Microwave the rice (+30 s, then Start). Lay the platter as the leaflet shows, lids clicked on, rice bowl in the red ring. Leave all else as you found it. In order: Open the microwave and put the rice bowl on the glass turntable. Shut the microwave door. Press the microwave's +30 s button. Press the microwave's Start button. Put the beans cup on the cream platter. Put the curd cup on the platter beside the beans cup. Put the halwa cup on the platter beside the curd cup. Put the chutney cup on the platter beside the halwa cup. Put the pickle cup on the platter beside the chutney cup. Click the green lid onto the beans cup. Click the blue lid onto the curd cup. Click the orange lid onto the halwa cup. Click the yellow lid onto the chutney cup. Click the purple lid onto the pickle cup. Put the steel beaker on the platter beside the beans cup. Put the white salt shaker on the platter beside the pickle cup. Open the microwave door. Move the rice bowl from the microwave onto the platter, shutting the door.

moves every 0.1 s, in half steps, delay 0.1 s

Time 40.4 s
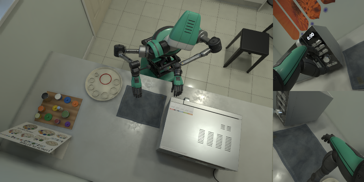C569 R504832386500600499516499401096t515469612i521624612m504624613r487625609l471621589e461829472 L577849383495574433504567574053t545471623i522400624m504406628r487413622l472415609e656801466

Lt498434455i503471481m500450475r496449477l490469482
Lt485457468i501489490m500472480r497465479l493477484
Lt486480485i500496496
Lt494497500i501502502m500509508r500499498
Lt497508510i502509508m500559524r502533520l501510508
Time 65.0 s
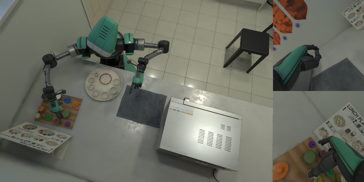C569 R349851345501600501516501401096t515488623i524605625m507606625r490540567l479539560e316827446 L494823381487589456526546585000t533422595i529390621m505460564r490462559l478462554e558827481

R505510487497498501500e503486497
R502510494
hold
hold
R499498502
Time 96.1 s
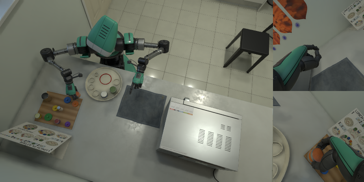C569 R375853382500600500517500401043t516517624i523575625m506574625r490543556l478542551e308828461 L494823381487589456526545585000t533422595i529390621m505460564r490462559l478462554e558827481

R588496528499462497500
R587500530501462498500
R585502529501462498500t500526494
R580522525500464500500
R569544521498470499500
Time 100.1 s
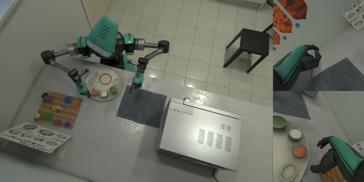C569 R392856386500600500551499414070t515504624i524589625m506589625r490540562l479539557e311826455 L494823381487589456526545585000t533422595i529390621m505460564r490462559l478462554e558827481

R397500457499528502500r500500502
R397500457499528502500r500500502l500500501
R397500455500528500500r500500502
R397500455500526500500
R397502455499526502500
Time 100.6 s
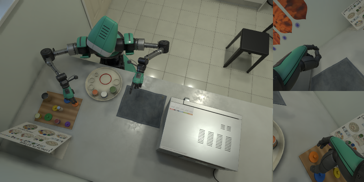C569 R366855374501600500528500404070t515504624i524589625m506589625r490540565l479539560e308830462 L494823381487589456526545585000t533422595i529390621m505460564r490462559l478462554e558827481

R397500457499528502500
R399500456499528502500
R399500456499528502500
R399500456499528502500e503492488
R397500457499528502500e504490484
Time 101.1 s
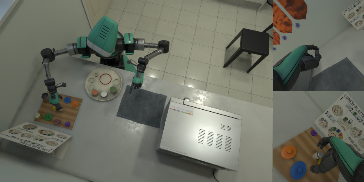C569 R340856361501600500504500400070t515504624i524589625m506589625r490540566l479539560e308831462 L494823381487589456526545585000t533422595i529390621m505460564r490462559l478462554e558827481

R397498457499526502500e507490477
R399500456499526502500e512492470
R400498454499528502500e516486465
R399498456499528502500e520484461
R399498456497528501500e527484453
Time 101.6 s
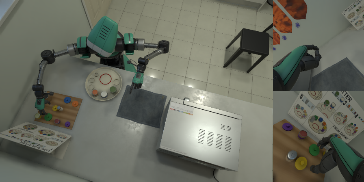C569 R314856349501600501480501402070t515504624i524589625m506589625r490540566l479539560e310828455 L494823381487589456526545585000t533422595i529390621m505460564r490462559l478462554e558827481

R403500457499526502500
R420498464499522502500
R439498474499516504500
R467498485
R490496492
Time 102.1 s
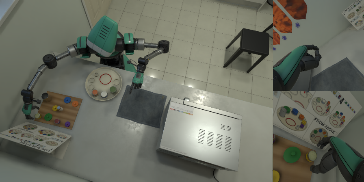C569 R292856339501600501460501408070t515504624i524589625m506589625r490540566l479539560e319825442 L494823381487589457526545585000t533422595i529390621m505460564r490462559l478462554e558827481

hold
hold
R500500500500502500500
hold
R502508501t500506500i500493500m500494500
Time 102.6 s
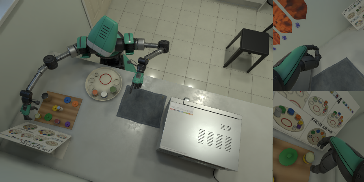C569 R291856338500600500459500409070t515504624i524589625m506589625r490540566l479539560e320825441 L494823381487589456526545585000t533422595i529390621m505460564r490462559l478462554e558827481

R504524501t500512500i500488500m500489500
R504540501t500512500i500487500m500488500
R504550500t500511500i500488500m500488500
R503552499t500510500i500489500m500489500
R502546501t500509500i500496500m500495500
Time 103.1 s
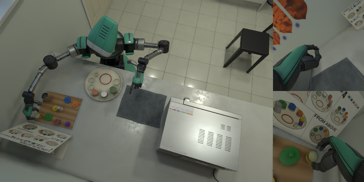C569 R291863338500600501459501409045t515516624i524576625m506576625r490540566l479539560e318828443 L494823381487589456526545585000t533422595i529390621m505460564r490462559l478462554e558827481

R499534502t500498500i500501500m500496500
R499528502t501507498i499496499m500496498r500500499l500500499
R500518500500500500500t501508498i499493499m500495498r500500498l500500498
Rt501511498i499492499m500495498r500500497
Rt501512499m500494499r500500497l501500497
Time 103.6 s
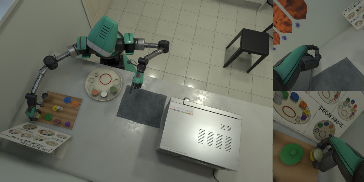C569 R291871338500600500459500409039t515518624i524573625m506572625r490540565l479539559e317831444 L494823381487589457526545585000t533422595i529390621m505460564r490462559l478462554e558827481

Rt502513498i499492499r500500497
Rt502514498m500493499l501501498
Rt502515497i499491498m500493498r499501498l500501498
R500486500
R501456503t502517497i499490498m500492498r500501498l500501498e503480497
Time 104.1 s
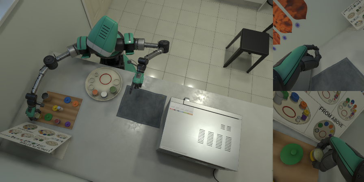C569 R291871338500600500459500409038t515519624i524572625m506571625r490540561l479540555e317831444 L494823381487589456526545585000t533422595i529390621m505460564r490462559l478462554e558827481

R516426508498492499500t502518497i499489498m500491498r500501498e497472507
R538412524498482499500t502520496m500491497l500501498
R558428538500472500500
R572462548502464501500t502522495i498488497m500490497r500501499
R577488550501460498500t502523494m500490497r500501498l500500499
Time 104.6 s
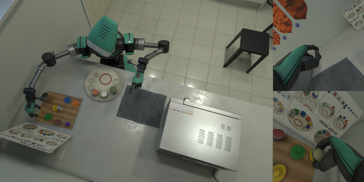C569 R300855344500600499472499404037t516519624i525572626m506571625r490542559l478541553e314826449 L494823381487589456526545585000t533422595i529390621m505460564r490462559l478462554e558827481

R581498551501458498500t502525494i498487497
R583498552501458498500
R582498554501458498500t502526493i498486496m500489496l500500499
R580498553501458498500
R581500551503458499500
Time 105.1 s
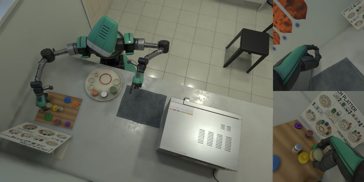C569 R320854358500600499509499400037t516519624i524572625m506571625r490542557l478541552e308831461 L494823381487589457526545585000t533422595i529390621m505460564r490462559l478462554e558827481

R581500551503458499500
R583498552501460498500
R582498554501460498500
R582498554501458498500
R581500551501458498500
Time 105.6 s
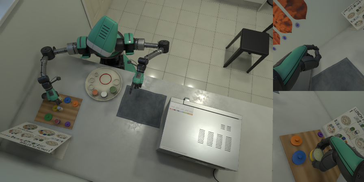C569 R340854371500600500543500410037t516519624i524572625m506571625r490542557l478541551e305833469 L494823381487589456526545585000t533422595i529390621m505460564r490462559l478462554e558827481

R581500551501458498500
R581500551501458498500
R583498552501458498500
R583498552503458499500
R583498552503460499500
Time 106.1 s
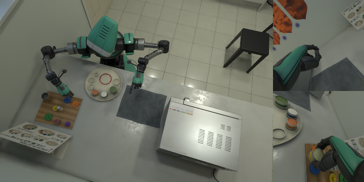C569 R361854385500600499573500432037t516519624i524572625m506571625r490542557l478541551e305834471 L494823381487589456526545585000t533422595i529390621m505460564r490462559l478462554e558827481

R583498552501460498500
R581498551501458498500
R581498551500458500500e504488480
R581498551500460500500
R579508550501460498500
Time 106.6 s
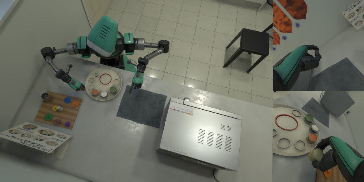C569 R381854399500600500593500462037t516519624i524572625m506571625r490542557l478541551e306832467 L494823381487589457526545585000t533422595i529390621m505460564r490462559l478462554e558827481

R575530549501462498500
R558548538501470498500
R532556521500484500500
R510546508
R501522503
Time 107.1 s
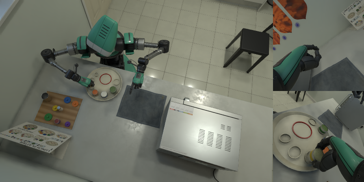C569 R395864408500600500599500486037t516519624i524572625m506571625r490542557l478541551e308832461 L494823381487589457526545585000t533422595i529390621m505460564r490462559l478462554e558826481

Re499492504 Le498500499
R500498500
hold
hold
R501512496
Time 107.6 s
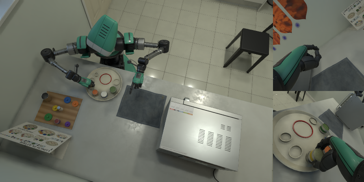C569 R395865409500600500599500486037t516519624i524572625m506571625r490542557l478541551e307832462 L494823381487589456526545585000t533422595i529390621m505460564r490462559l478462554e558826481

R505526493
R504530495
R501522498
R500518500
R500516500
